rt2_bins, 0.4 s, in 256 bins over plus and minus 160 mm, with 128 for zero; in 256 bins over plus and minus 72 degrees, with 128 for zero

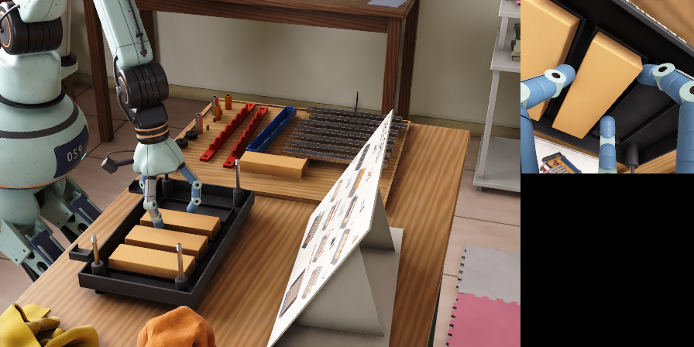R 441 -304 833, 15 -6 -99, -4 100 -6, 69, tips 0 -44 147, 36 19 146, -37 21 147. Base. Camera 1011 -1388 1585, -29 82 -48, 94 33 -1

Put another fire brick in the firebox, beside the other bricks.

0 128 128 146 128 128 128 125 128 128 127 122 127 127 128 128 128 128 128 128
